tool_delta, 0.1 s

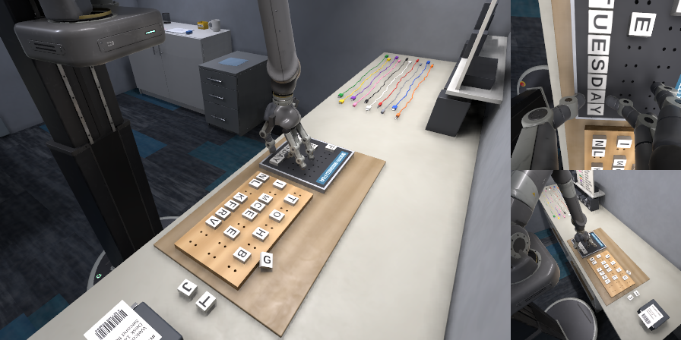R 76 534 810, 0 100 0, 81 0 -59, 35, tips 0 -31 175, 30 100 173, 0 28 178, -30 105 172. Camera 1373, -1 60 80, 100 2 0

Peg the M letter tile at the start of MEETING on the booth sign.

R482508477500500500501t500500500i500516490m500501500r500512491
